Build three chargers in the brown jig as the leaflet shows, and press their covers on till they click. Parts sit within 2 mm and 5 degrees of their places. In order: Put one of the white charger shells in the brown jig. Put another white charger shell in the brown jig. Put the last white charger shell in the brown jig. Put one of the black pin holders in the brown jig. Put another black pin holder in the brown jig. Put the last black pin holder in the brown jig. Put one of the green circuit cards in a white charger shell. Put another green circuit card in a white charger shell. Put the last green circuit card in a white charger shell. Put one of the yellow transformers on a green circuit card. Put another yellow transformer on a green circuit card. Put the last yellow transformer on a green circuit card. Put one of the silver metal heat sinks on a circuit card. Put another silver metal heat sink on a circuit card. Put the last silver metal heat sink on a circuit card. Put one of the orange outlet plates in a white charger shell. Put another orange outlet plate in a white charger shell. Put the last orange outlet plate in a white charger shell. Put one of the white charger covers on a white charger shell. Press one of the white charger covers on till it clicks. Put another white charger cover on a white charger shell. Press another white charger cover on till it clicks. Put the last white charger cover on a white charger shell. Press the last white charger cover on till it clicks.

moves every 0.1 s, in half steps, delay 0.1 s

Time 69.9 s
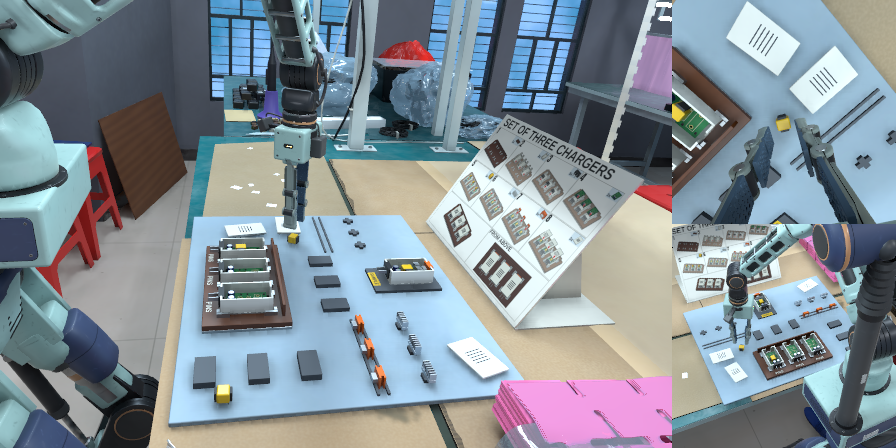C524 R487604486499600499531501595030e467475424

R499524498500502500500
R497528499
R500526500
R498520501
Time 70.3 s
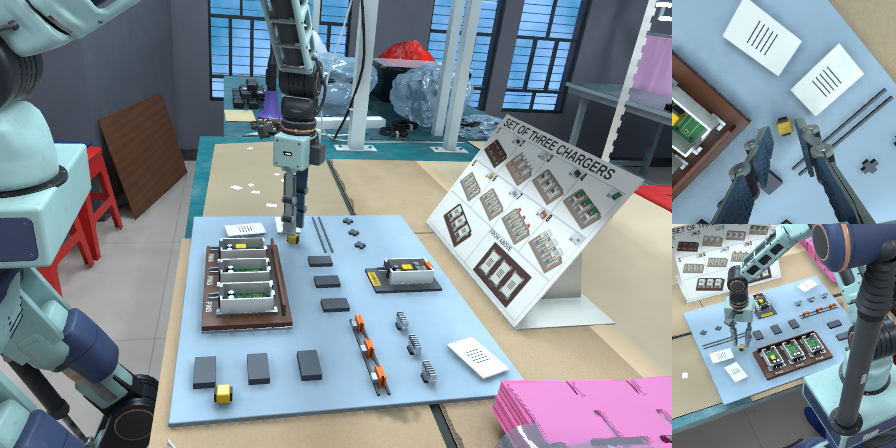C524 R487608485499600499532501595030e469477425

R500514500
R500506500
R500502500500500500484
hold
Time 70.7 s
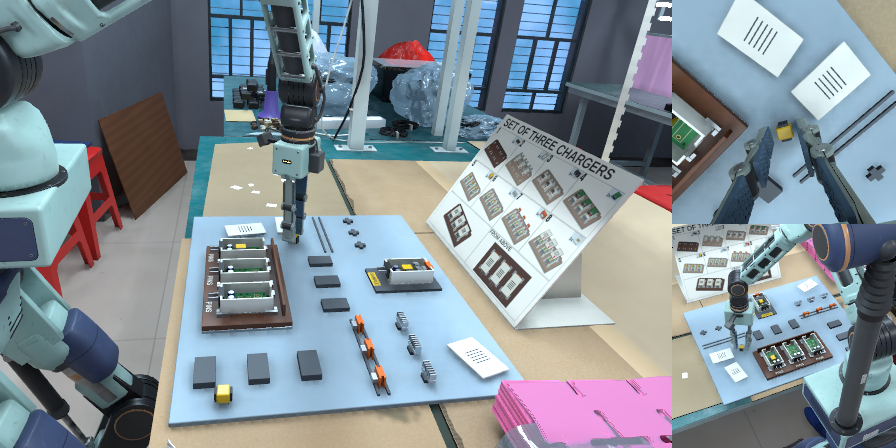C524 R487612485499600499532501595030e470479427

hold
hold
R500496500
R499476498500500500494
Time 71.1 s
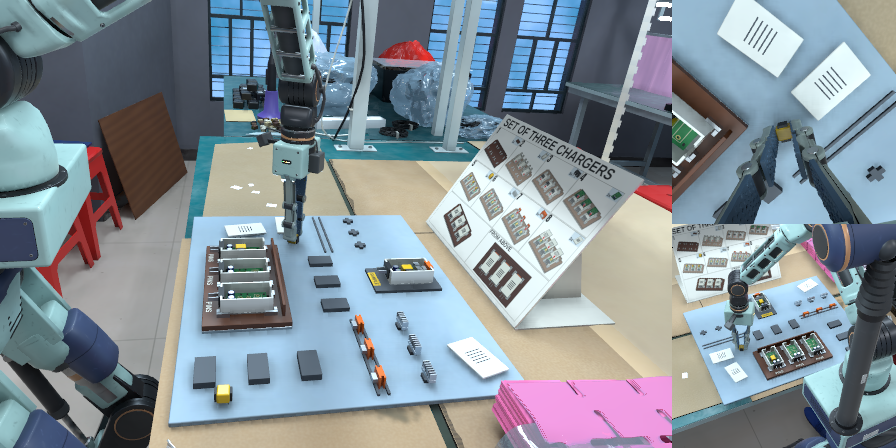C524 R486612485499600499532501595018e470479427

R496454491500504500500
R482442460500518500500e467448459
R468446429500536500500e451434446
R463466409500556500500
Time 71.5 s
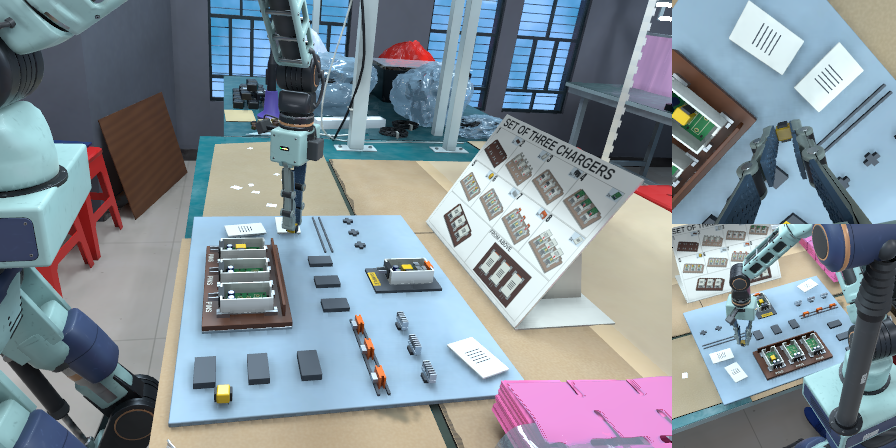C524 R485603482500600499538501593018e465472422

R460488406499572503500
R460500408499580503500
R461500410498580501500
R460502406498576501500
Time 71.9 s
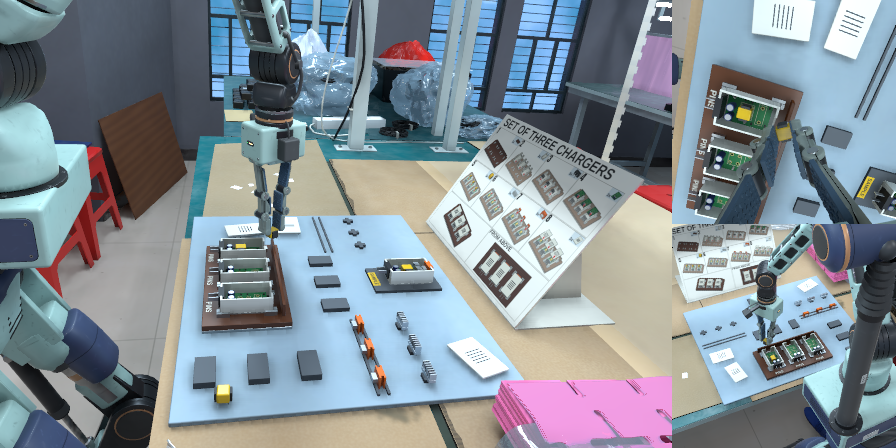C524 R476599459500600500582500557018e450457413

R460508408498568501500
R472522432500544500500
R484532463
R495524487499502503500
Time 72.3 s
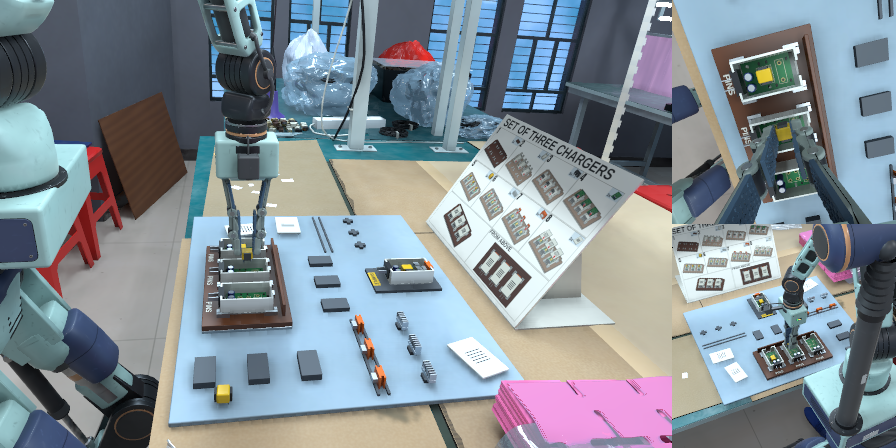C524 R469602443500600500598500519018e446454412

R499508496
hold
hold
R503502501
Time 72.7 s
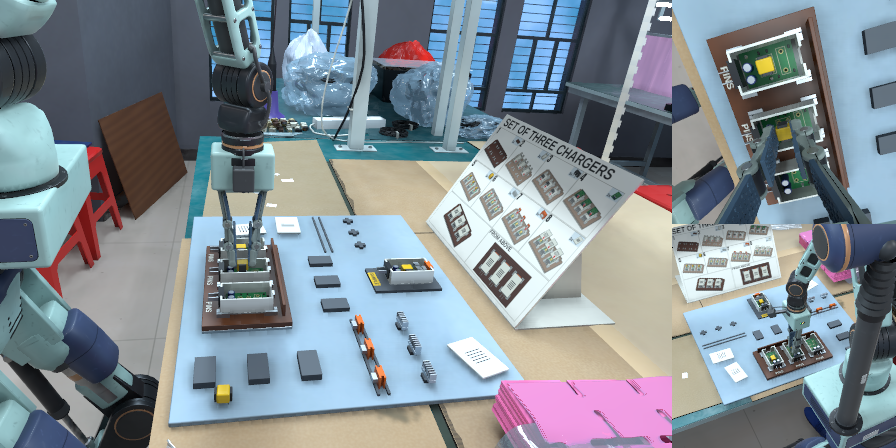C524 R468604442499600499598501519018e447454412

R502504499
R500504500
R498504501
R500506500
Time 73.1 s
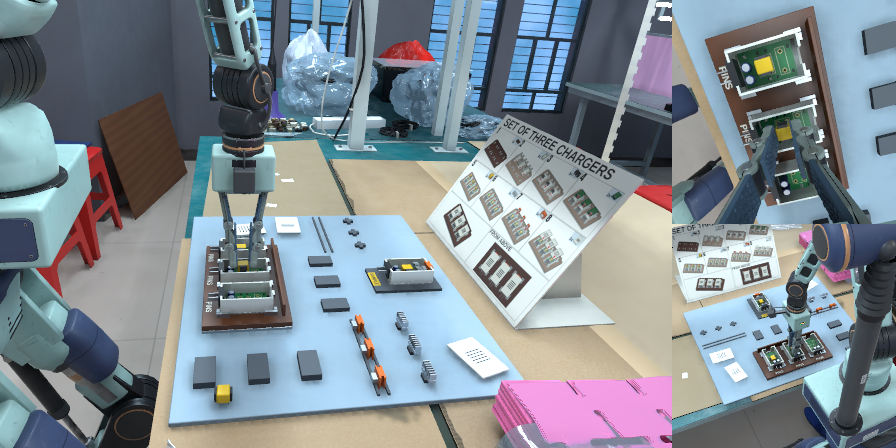C524 R468605442499600499598501519018e447455413

R500506500
R500504500
R500502500499500498510
R500500500500500500503
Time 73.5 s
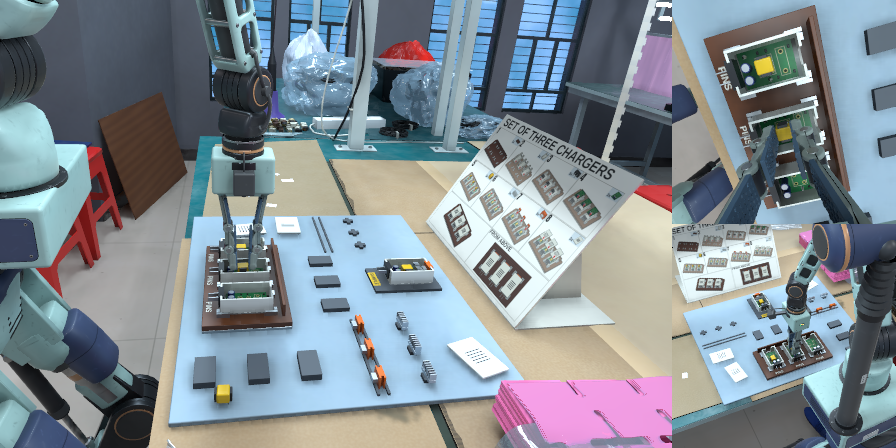C524 R468606442499600499598501519018e448455414

R500496500500500500500
R502484493
R501472480500506500509
R503478447500526500500
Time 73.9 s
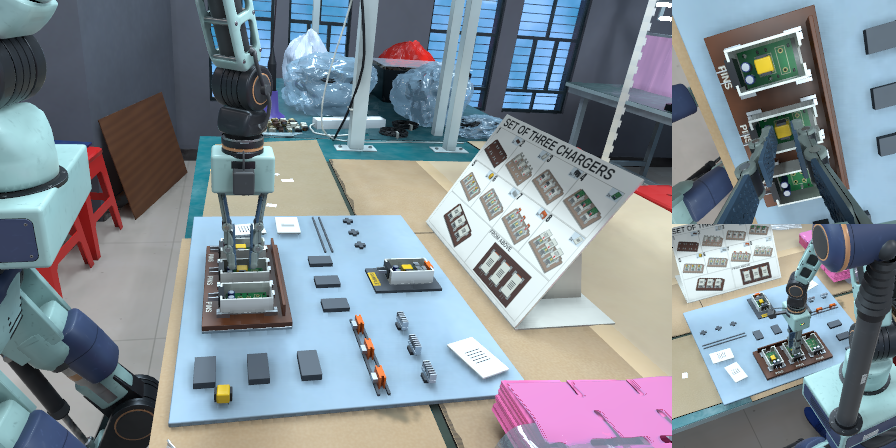C524 R468604441500600499598500519021e447454413

R506492414500546500500
R508498398500560500500
R508500398500570500500
R507500401500572500500
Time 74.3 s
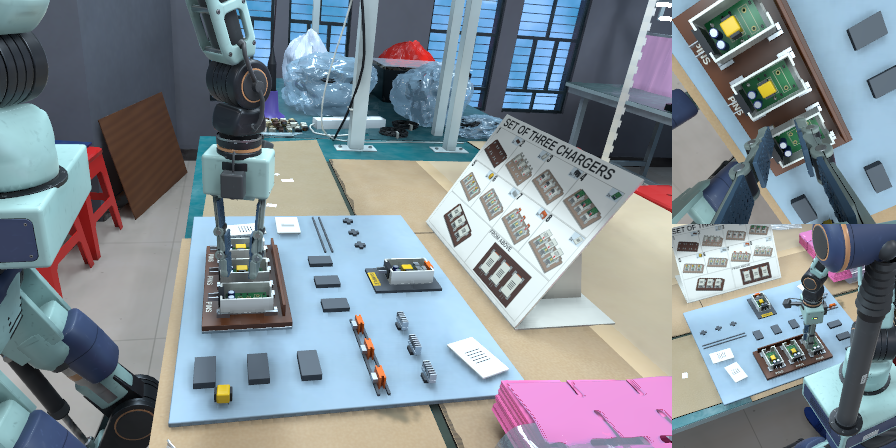C524 R470601423500600500598500482030e440451402

R507498405498572501500
R507498407498572501500
R506500410498572501500
R507500405498572501500
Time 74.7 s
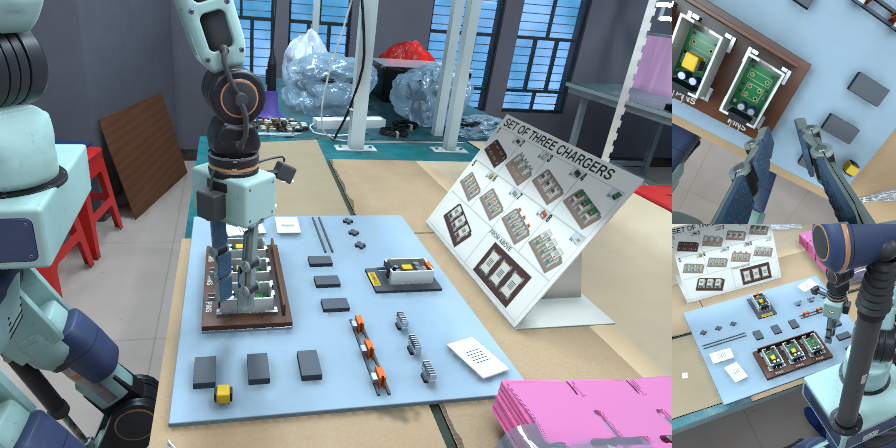C524 R471601405499600500579500439030e438451396

R508500403498572501500
R507500401499568498500
R507502405499558498500
R504510428498542501500
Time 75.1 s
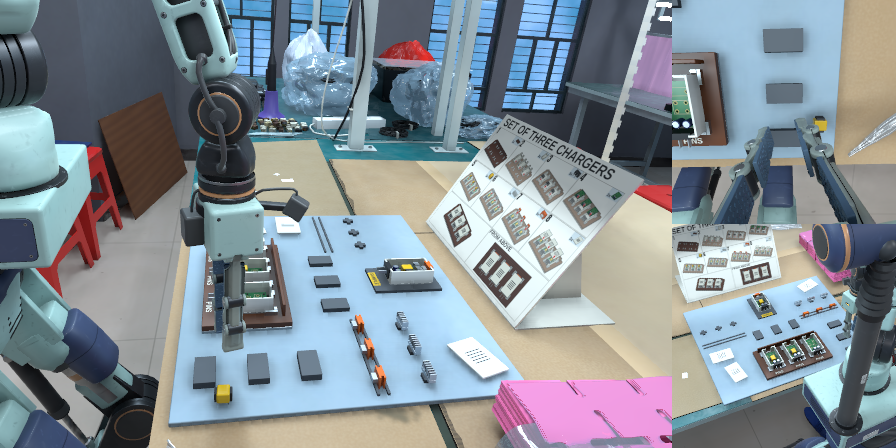C524 R473601385499600500537501407030e437452389

R502520461498526501500
R502514484
R500504496
hold
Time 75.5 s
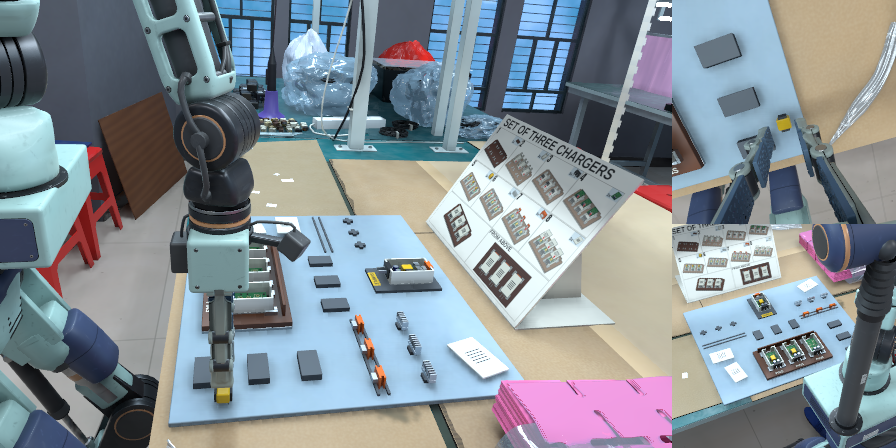C524 R473604374499600500514500401030e439454384

hold
R501512502500500500500
R501524502
R501528502
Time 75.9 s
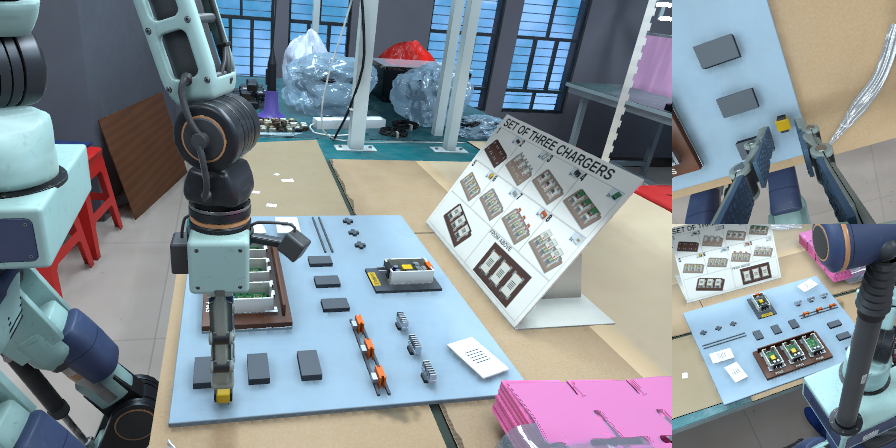C524 R474605374499600500515500401030e440455384

R499526503
R501520502
R500514500
hold
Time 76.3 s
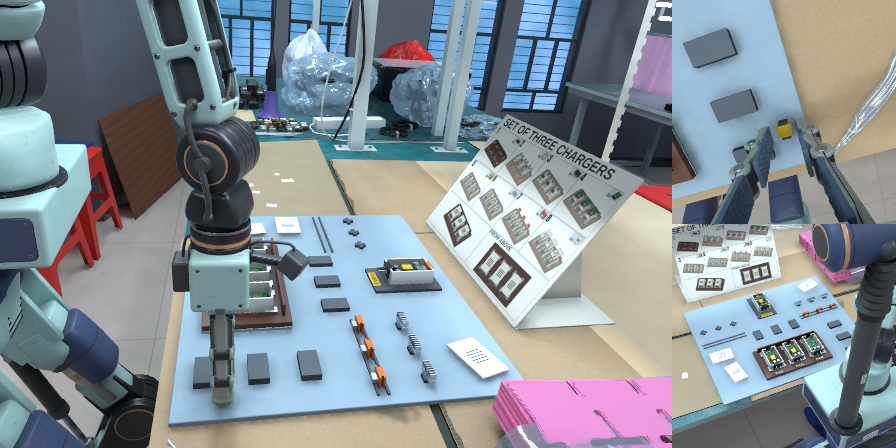C524 R474611375499600500515500401030e445459382

R500502500500500500484
hold
hold
hold
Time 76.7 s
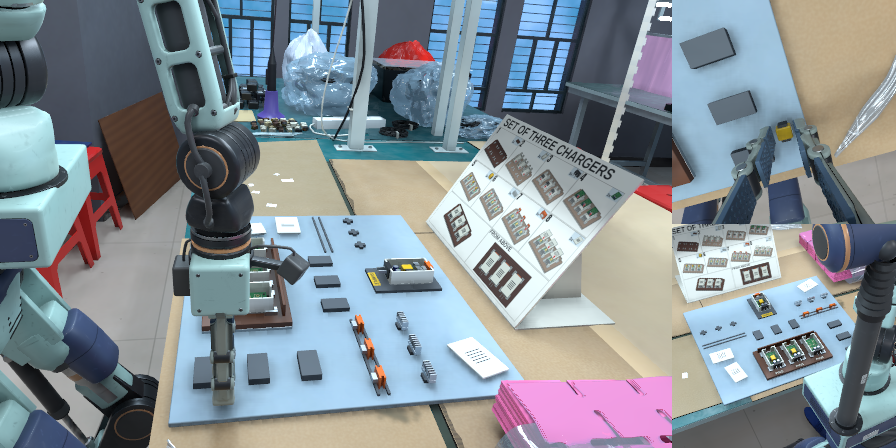C524 R474611375499600500515500401021e445459382

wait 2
R500498500500500500494
R501480502
R498458507500502500500
R500444532500516500500
